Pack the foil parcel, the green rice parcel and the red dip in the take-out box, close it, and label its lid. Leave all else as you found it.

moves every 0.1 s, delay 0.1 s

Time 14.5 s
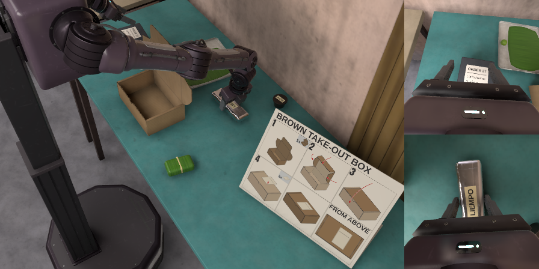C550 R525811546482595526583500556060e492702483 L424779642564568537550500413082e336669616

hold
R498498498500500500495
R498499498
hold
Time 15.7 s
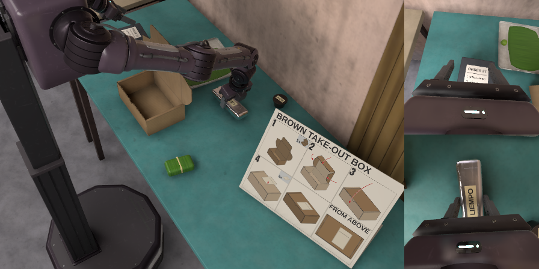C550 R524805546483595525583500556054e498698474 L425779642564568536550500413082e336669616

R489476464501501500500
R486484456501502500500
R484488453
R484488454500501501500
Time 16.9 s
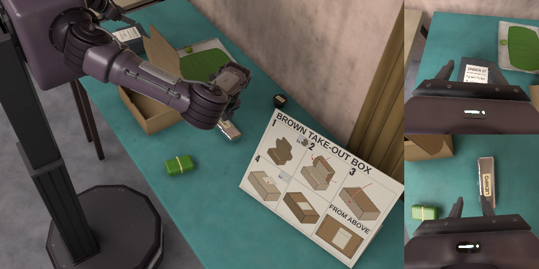C550 R511791509484595526585500552036e499688429 L425779642564568537550500413082e336669616

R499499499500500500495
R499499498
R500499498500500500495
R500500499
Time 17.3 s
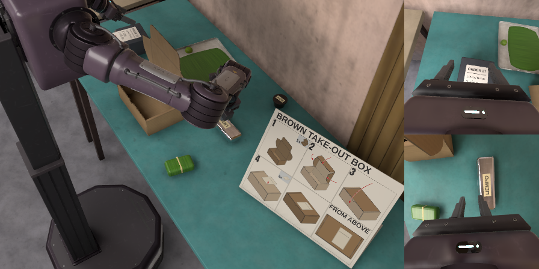C550 R511791509484595526585500552026e499688429 L424779641564568537550500413082e336669616

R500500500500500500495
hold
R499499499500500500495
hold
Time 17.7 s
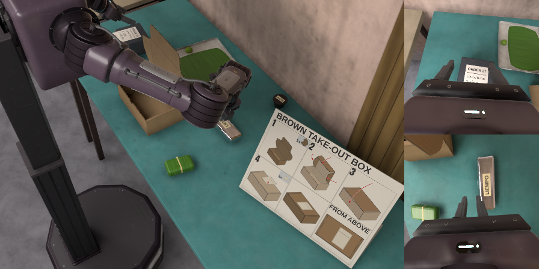C550 R511791509484595526585500553016e500688429 L425779642564568537550500413082e336669616

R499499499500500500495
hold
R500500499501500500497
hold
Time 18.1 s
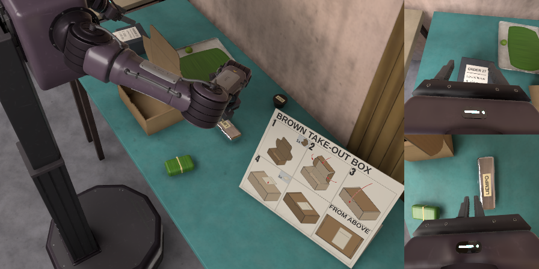C550 R511791509484595526585500553005e500688429 L424779642564568537550500413082e336669616

R500500499500500500540
R504500503500500500540
R509502509500500500540
R513503513500499500540
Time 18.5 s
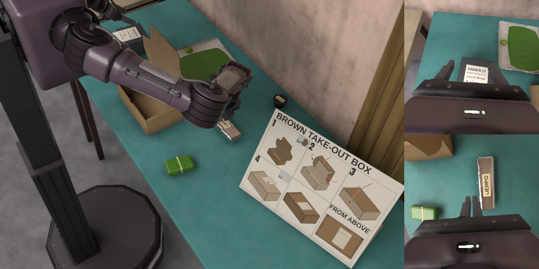C550 R513791510484595526585500552005e500689432 L424779641564568537550500413082e336669616

R514504515500499500540
R513504514500500499540
R511503512501500499540
R507501507501500500539
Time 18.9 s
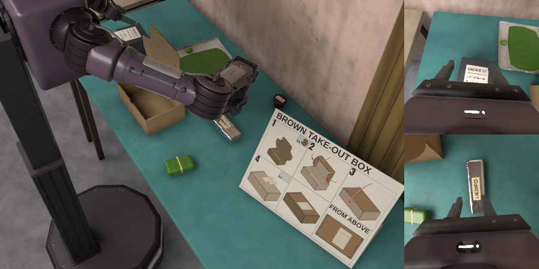C550 R519793517484595526585500553045e502691440 L425779642564568537550500413082e336669616

hold
hold
hold
L500499499
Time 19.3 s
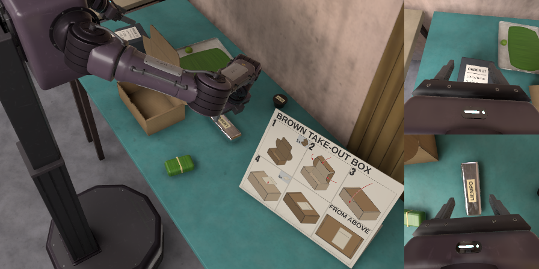C550 R520793518484595526585500553084e502691441 L424779642564568537550500413082e336669616

hold
hold
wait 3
R500500498
hold
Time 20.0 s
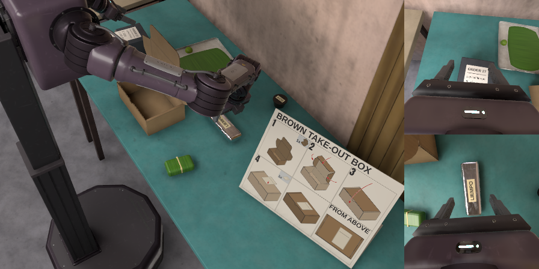C550 R520793518484595526585500553084e502691441 L425779642564568537550500413082e336669616

hold
R498511502
R496524505500499500500
R494531507
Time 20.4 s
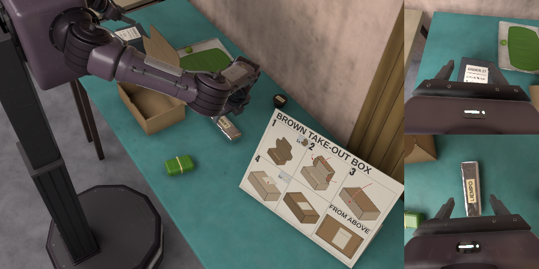C550 R520799519483595526584500554084e502694444 L425779642564568537550500413082e336669616

R494531508
R494525506
R496516503
R498507500
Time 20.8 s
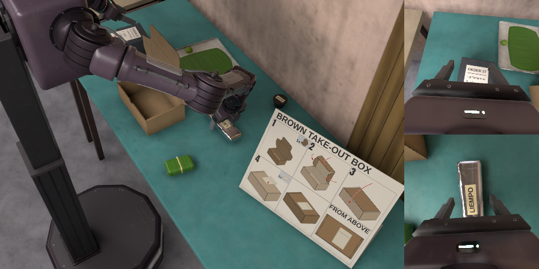C550 R518810522483595526584500554084e500700450 L425779642564568537550500413082e336669616

R499502499
hold
R500499498500500500495
hold
R500499499
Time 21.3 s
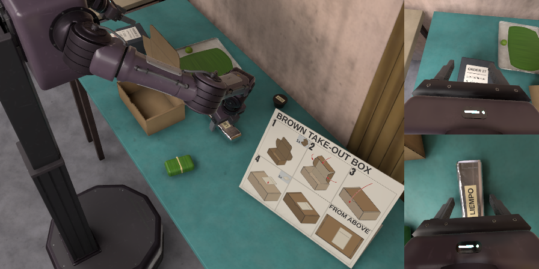C550 R518811522483595526584500554084e500700451 L425779642564568537550500413082e336669616

hold
R499499499500500500495
hold
R499500499500500500495
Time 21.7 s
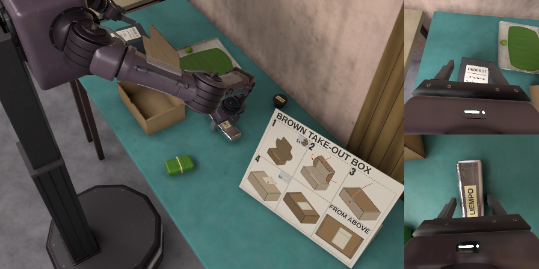C550 R517811522483595526584500554074e500700451 L425779642564568537550500413082e336669616

hold
R500499498500500500495
R500499498
R500499499500500500495
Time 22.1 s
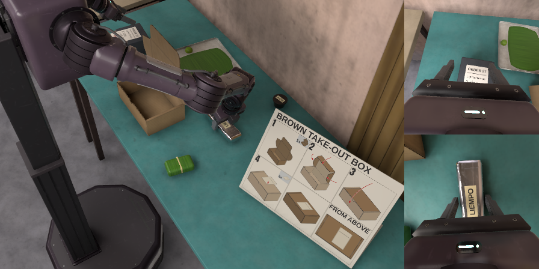C550 R517811522483595526584500554064e500700451 L425779642564568537550500413082e336669616

hold
R499499499500500499495
R499500498
R499500498501500500495
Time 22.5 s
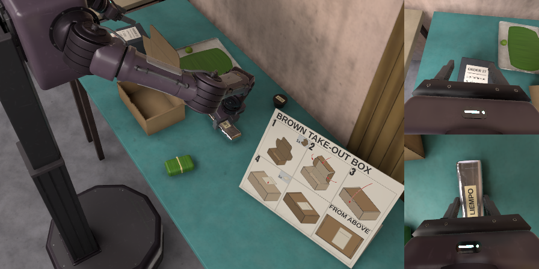C550 R517811522484595526584500554055e500700451 L425779642564568537550500413082e336669616

hold
R499500498500500500495
hold
hold
R500488498500500500500
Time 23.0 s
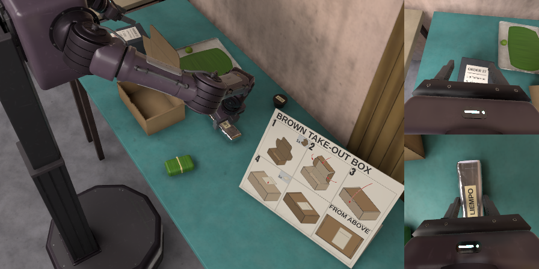C550 R517811522484595526584500554054e500700451 L425779642564568537550500413082e336669616

R498475496
R494469488
R486472474
R479478464500501501500
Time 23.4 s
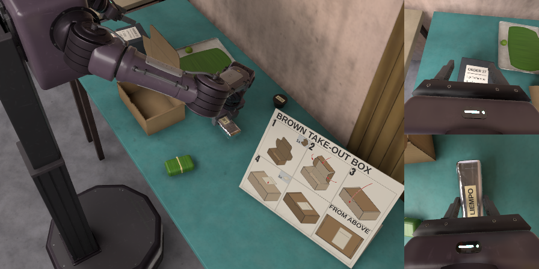C550 R514800517484595526584500554054e501694439 L425779642564568536550500413082e336669616

R473483459
R467485462
R462484468
R458481480500501500500
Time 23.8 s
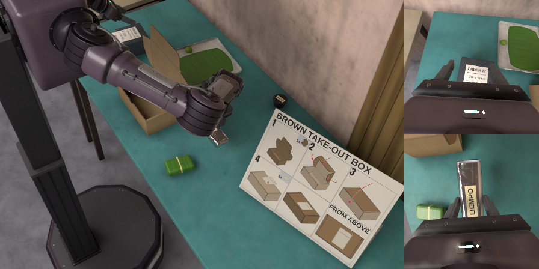C550 R500792501484595526585500553054e496688420 L425778641564568537550500413082e336669616

R456477493
R459473508
R463470519
R469469528500500501500
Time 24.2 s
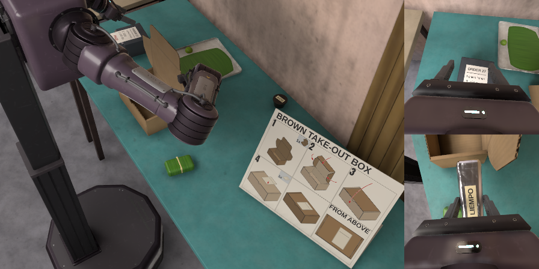C550 R482781503484595526585500552054e494686416 L424778641564568537550500413082e336669616

R474469532
R481474528
R487481520e510499522
R492490509e506497512
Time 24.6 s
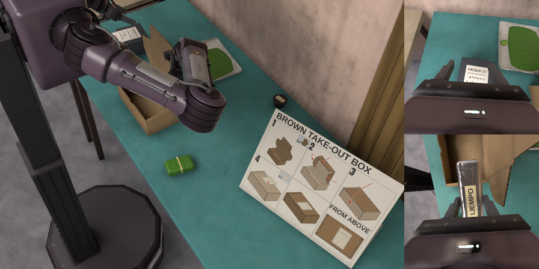C550 R474770516484595526586500552054e499686427 L425779642564568537550500413082e336669616

R497496501
hold
hold
hold
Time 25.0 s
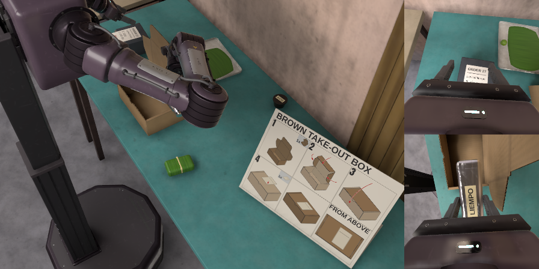C550 R473769516484595526586501552054e500686428 L425779641564568537550500413082e336669616

hold
R500500500
hold
hold
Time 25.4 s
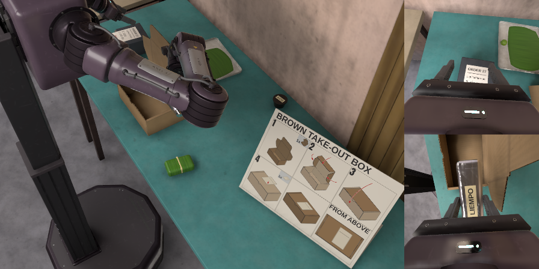C550 R473770517484595526585501552054e500686428 L425779642564568537550500413082e336669616

hold
B497501500
B489504501
B477509502
B465514503
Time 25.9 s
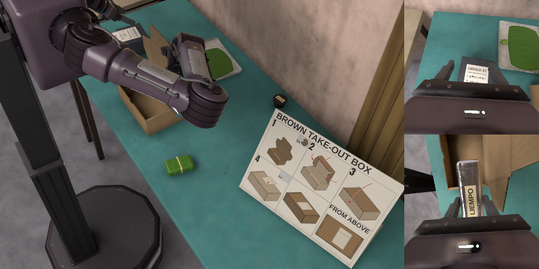C550 R471770516483595526585501552054e495686427 L422779641563568537550500413082e330669615

B455518504
B448520505
R497498500 B444521505
B443522505
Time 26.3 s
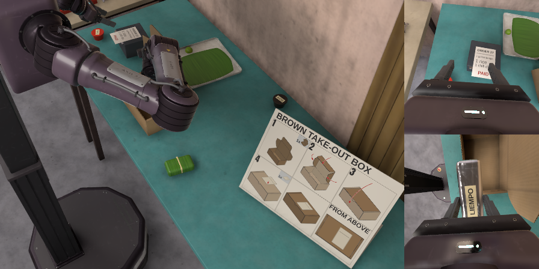C550 R447769513483595526585500553054e472686424 L397778637563568538551500414082e306669610

B444522505
B449520504
B455517504
B464514503
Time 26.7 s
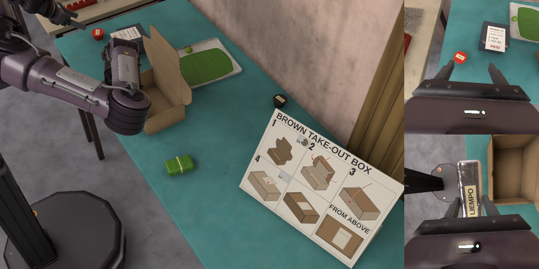C550 R422769509483595525584500554054e449686421 L370779633563568538552500415082e280669604

B474510502
B487505501
hold
hold
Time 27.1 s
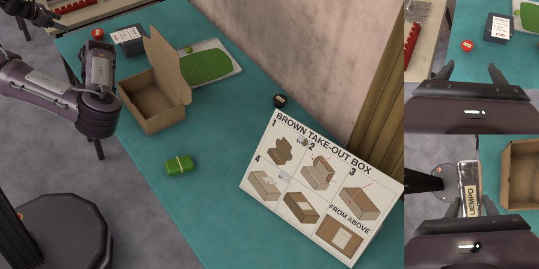C550 R411769507483595526584500555054e442686420 L358778631563567539553500415082e272670602

hold
hold
hold
hold
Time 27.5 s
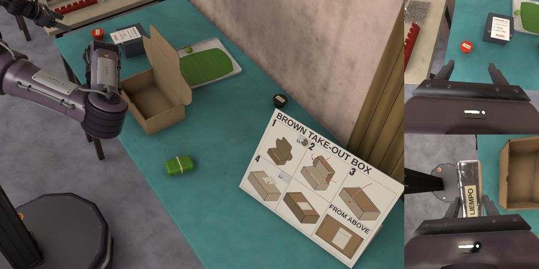C550 R414770508482595525584501555054e442686420 L361779631562568539553500415082e272669603

hold
hold
hold
hold
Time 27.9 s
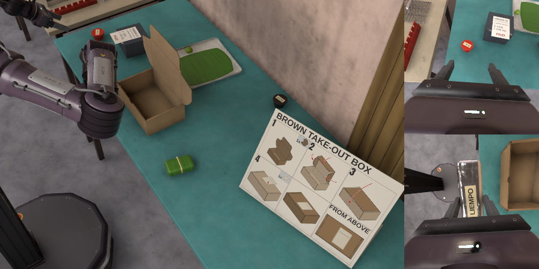C550 R413770508483595525584501555054e442686420 L359779631563568539553500415082e272669602

R506501506
R513504514 L498499498
R521507523
R526510529
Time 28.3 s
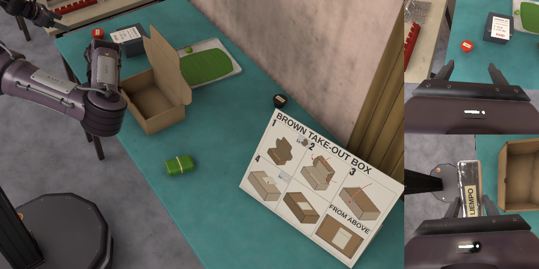C550 R417771512483595525584501555054e443687426 L359779631563568539553500415082e272669602

R529511532500501500500
R529510532
R529510531501501499500
R528510530
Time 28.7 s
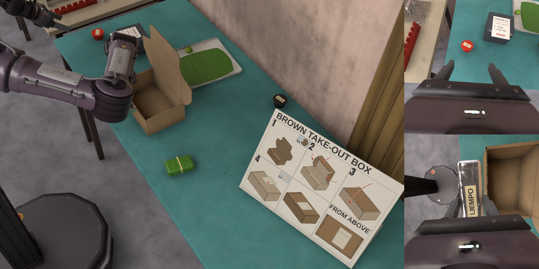C550 R430777527482595525584501554054e445690439 L360779631562568539553500415082e272669602

R528509530
R528509530
R523507524
R516504516
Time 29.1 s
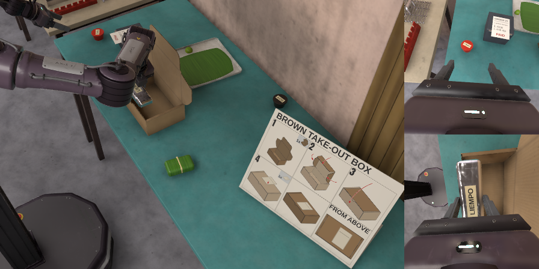C550 R442782540483595526584501554054e444691454 L360779631562568539553500415082e272669602

R507501507
hold
hold
hold
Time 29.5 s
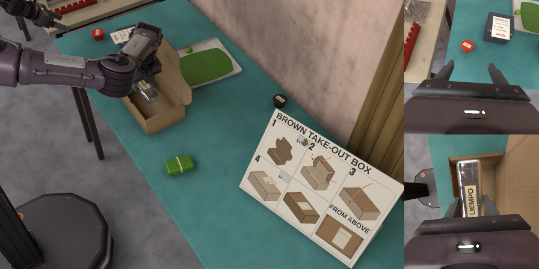C550 R445783544483595526584500554054e444691456 L360779631563568539553500415082e272669602

hold
R500499499
R500506499
R500517498500501500500
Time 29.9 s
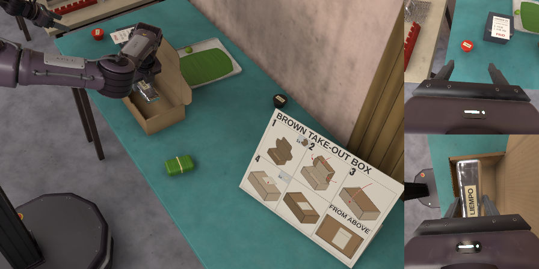C550 R446783544483595526584500554054e444692457 L360779631562568539553500415082e272669602

R500530498
R501539498501501500500
R501541498
R500537499
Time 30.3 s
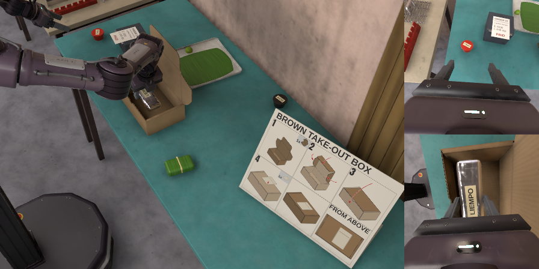C550 R446798544483595526585501553054e440699461 L360779631563568539553500415082e272669602

R500528499
R500518498
R500509498500500500510
R499503498500500500507
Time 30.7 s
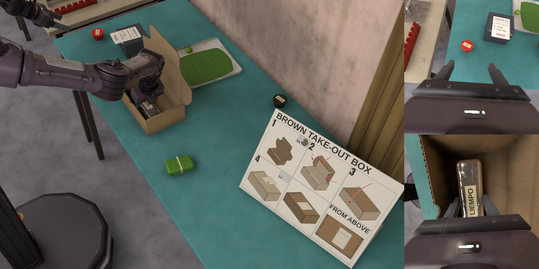C550 R446809544483595526585500553054e436703465 L360779631563568539553500415082e272669602

hold
hold
hold
hold
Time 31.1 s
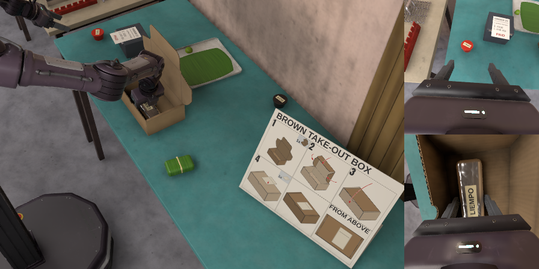C550 R446810544483595526585500553061e436703465 L360779631563568539553500415082e272669602

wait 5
R499498498
hold
hold
hold
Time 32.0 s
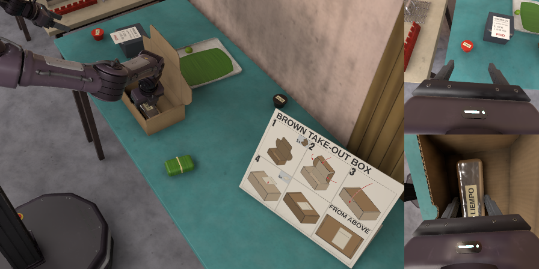C550 R446810543483595526585500552061e437703465 L360779631563568539553500415082e272669602

R499487499
R499473499
R500461498
R500456496
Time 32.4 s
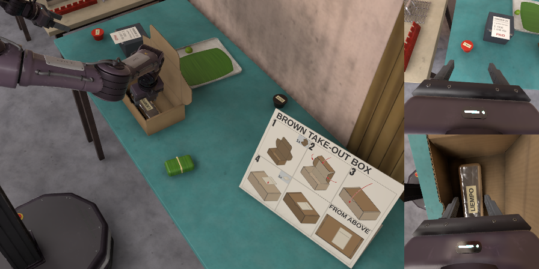C550 R446799543483595526585500553061e440699461 L360779631563568539553500415082e272669602

R505456489501501500500
R509462478502501501500
R515475466503502502500
R519489457504503503540
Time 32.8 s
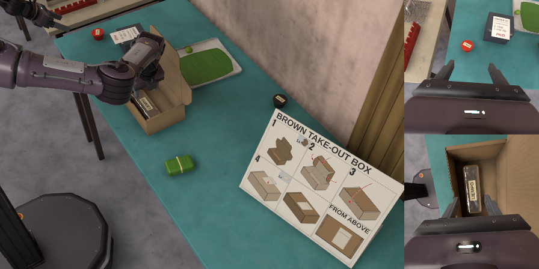C550 R450784535483594529586499551061e445691447 L359779631563568539553500415082e272669602

R521496453505503503540
R521498453505503503540
R521499453505503502540
R521500453504503502533
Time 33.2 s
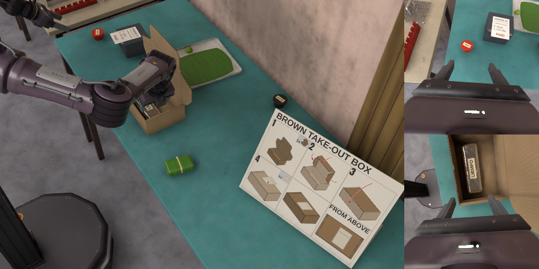C550 R459782514482591537589499546092e443689426 L360779631563568539553500415082e272669602

R521502454504503502500
R522503454505503502500
R522505454505503502500
R521506453504503503500
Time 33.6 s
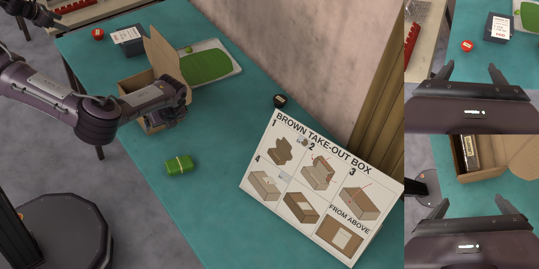C550 R469784494481588544591499542110e439686413 L360779631563568539553500415082e272669602

R521508454504504503500
R521509455505504502500
R521511455505503502500
R521512457505503502500
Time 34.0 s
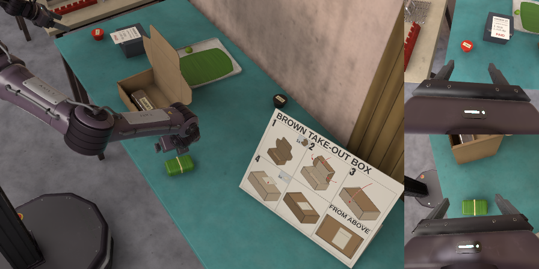C550 R479788474480584551593499537110e436686408 L360779631563568539553500415082e272669602

R516511465504503502500
R512508475502502501500
R506504487501501500500
hold
